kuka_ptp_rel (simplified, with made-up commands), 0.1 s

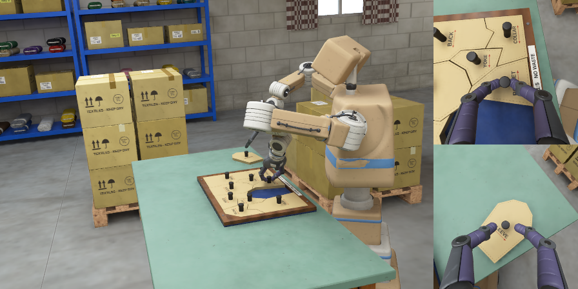R joints 122 45 -123 114 -57 -18 -116, 511 -309 898, 57 0 -82, 0 -100 -1, 31, tips 0 -24 146, 0 23 146. L joints 111 23 -113 133 -43 -23 -139, 342 43 859, 29 -49 -82, -87 -49 -2, 12, tips 0 13 146, 0 -15 146. Torso joints 405. Base. Camera 9 1717 1508, 30 -91 -28, -95 -29 -7

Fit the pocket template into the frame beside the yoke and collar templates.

R: PTP_REL {A1 -0.10, A2 0.06, A3 -0.03, A4 -0.07, A5 0.10, A6 -0.06, A7 -0.15}
R: GRIP(31.1)
L: GRIP(0.2)
L: SET_thumb({thumb_x 0.0, thumb_y 2.7, thumb_z 0.8})
L: SET_index({index_x 0.0, index_y -3.8, index_z 2.0})
